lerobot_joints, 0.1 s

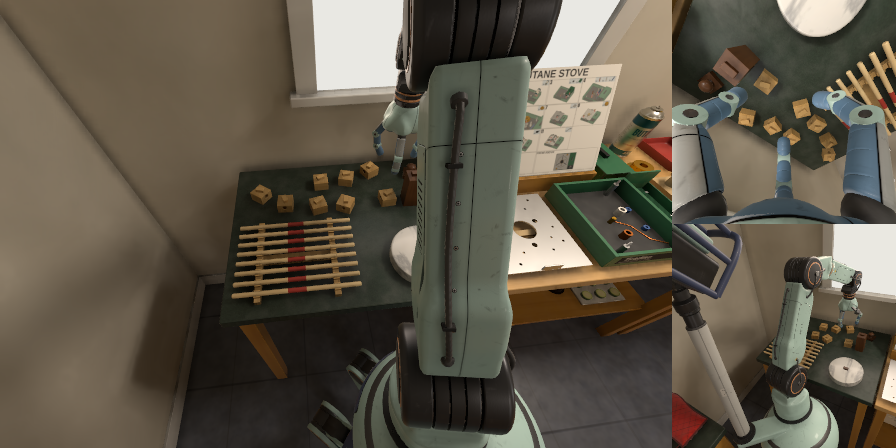R joints 57 19 95 10 61 -121, 269 -411 215, 1 1 -100, 51 86 1, 79, tips 0 -54 146, 38 22 147, -38 22 147. Torso joints 220. Base. Head -52 51. Camera 22 150 682, 39 -49 -78, -79 -62 0
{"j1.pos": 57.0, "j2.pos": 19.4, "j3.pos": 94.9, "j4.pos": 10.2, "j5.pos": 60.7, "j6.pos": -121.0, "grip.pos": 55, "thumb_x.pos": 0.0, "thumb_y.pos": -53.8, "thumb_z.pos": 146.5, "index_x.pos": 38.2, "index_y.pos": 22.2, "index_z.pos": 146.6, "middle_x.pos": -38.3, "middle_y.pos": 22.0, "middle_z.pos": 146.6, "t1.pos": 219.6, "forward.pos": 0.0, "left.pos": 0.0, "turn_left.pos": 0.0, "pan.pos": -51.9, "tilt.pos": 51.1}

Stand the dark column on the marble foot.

{"j1.pos": 59.9, "j2.pos": 24.8, "j3.pos": 92.0, "j4.pos": 10.2, "j5.pos": 58.1, "j6.pos": -117.4, "grip.pos": 48, "thumb_x.pos": 0.0, "thumb_y.pos": -43.7, "thumb_z.pos": 146.5, "index_x.pos": 34.5, "index_y.pos": 20.1, "index_z.pos": 146.6, "middle_x.pos": -34.5, "middle_y.pos": 19.9, "middle_z.pos": 146.5, "t1.pos": 219.6, "forward.pos": -0.1, "left.pos": 0.0, "turn_left.pos": 0.0, "pan.pos": -51.9, "tilt.pos": 51.1}
